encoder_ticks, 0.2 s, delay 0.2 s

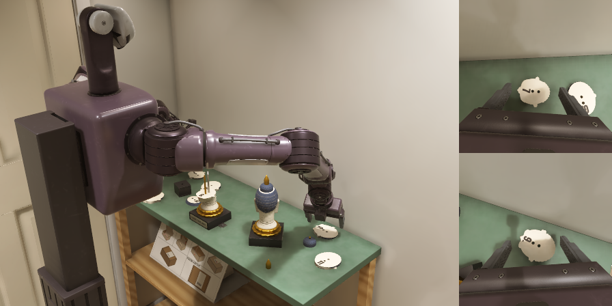R joints 86 39 -123 73 -25 0 -76, 655 -229 48, 45 21 -87, 42 -91 0, 94. L joints 87 59 -121 78 -28 -2 -76, 615 400 64, 49 -7 -87, -13 -99 0, 92. Torso joints 785. Base. Camera -513 -1117 948, 60 69 -41, 75 -66 -3
3026,2489,645,2879,1763,2043,1187,94,3036,2725,675,2938,1733,2024,1181,92,785,0,0,2048

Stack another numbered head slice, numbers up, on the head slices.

3026,2489,645,2879,1763,2043,1187,94,3007,2700,675,2900,1758,2033,1182,92,785,0,0,2048
